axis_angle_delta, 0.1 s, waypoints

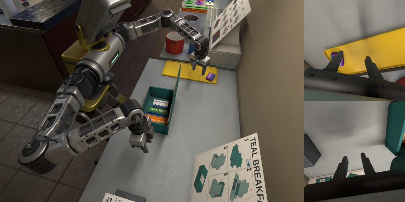R 370 -327 126, 21 0 -98, -2 100 0, 36. L 526 272 76, 10 18 -98, -86 52 0, 61. Base. Camera 476 -637 753, -18 64 -74, 96 27 0

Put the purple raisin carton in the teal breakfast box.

right position: 0.0 0.0 -0.1; rotation: 0.42 0.91 0.01 0.1
left position: 7.9 3.4 -1.5; rotation: -0.02 -0.04 1.00 12.0
base: 0.0 0.0 0.0
